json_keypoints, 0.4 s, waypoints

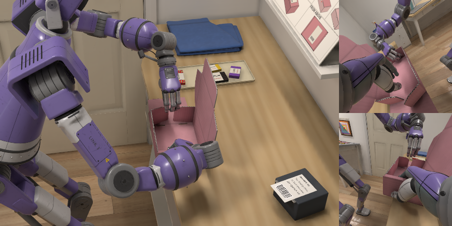R 392 -113 777, -47 18 -87, 8 98 16, 3, tips 15 41 123, 21 59 124, 3 59 124, -13 58 122. L 423 91 854, -1 -9 -100, -6 99 -9, 21, tips 15 -29 125, 21 -65 125, 4 -64 125, -12 -65 122. Base. Camera 143 -1427 2023, 15 78 -61, 98 -18 0
{"right": {"points": [447.6, -135.0, 881.2, 390.8, -124.4, 775.4, 392.8, -101.6, 779.2], "thumb": [15.5, 40.7, 123.1], "index": [21.4, 59.1, 124.0], "middle": [3.3, 58.7, 124.3], "ring": [-13.0, 58.3, 121.9]}, "left": {"points": [423.5, 101.9, 973.9, 421.5, 111.5, 852.6, 423.7, 71.2, 856.1], "thumb": [15.1, -29.0, 124.6], "index": [20.8, -64.5, 125.2], "middle": [4.0, -64.4, 125.1], "ring": [-12.1, -65.2, 122.0]}, "base": [0.0, 0.0, 0.000]}

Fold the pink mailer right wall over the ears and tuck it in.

{"right": {"points": [448.4, -133.3, 870.7, 386.0, -123.0, 768.3, 387.7, -103.3, 771.2], "thumb": [20.7, 75.1, 103.3], "index": [20.1, 40.8, 115.9], "middle": [4.2, 48.8, 119.4], "ring": [-12.3, 52.0, 119.7]}, "left": {"points": [465.6, 114.1, 943.7, 466.0, 131.8, 823.8, 465.4, 96.5, 823.7], "thumb": [15.1, -30.9, 124.6], "index": [20.8, -62.9, 125.3], "middle": [4.0, -62.5, 125.2], "ring": [-12.1, -63.2, 122.0]}, "base": [0.1, 0.0, 0.000]}
